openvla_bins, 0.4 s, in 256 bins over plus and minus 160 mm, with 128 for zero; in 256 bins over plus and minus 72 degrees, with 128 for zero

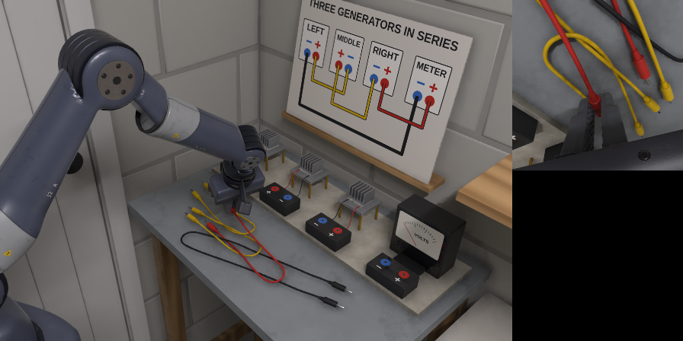R -56 82 1167, -15 57 81, -89 28 -36, 11. Camera 760, 0 -83 -56

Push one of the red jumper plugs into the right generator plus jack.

125 75 82 128 124 120 0
